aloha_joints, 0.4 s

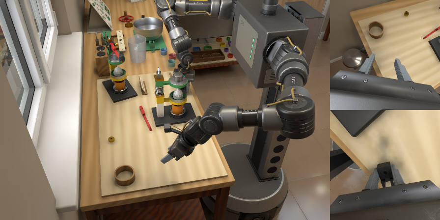R joints 95 18 -124 126 -61 -14 -57, 379 -160 38, 0 0 -100, 94 -35 0, 33. L joints 108 69 -120 105 -40 2 -89, 568 414 167, 47 -33 -82, -57 -82 0, 55. Torso joints 720. Base. Camera 701 1213 1046, -12 -76 -63, -99 17 -2
[1.881, 1.207, -2.099, 1.830, -0.703, 0.042, -1.556, 0.50, 1.657, 0.318, -2.158, 2.195, -1.056, -0.250, -1.001, 0.30, 0.720, 0.000, 0.000, 0.000]

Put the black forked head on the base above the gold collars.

[1.904, 1.200, -2.138, 1.830, -0.683, 0.044, -1.551, 0.50, 1.889, 0.294, -2.035, 2.224, -1.099, 0.022, -0.679, 0.21, 0.721, 0.000, 0.000, 0.000]
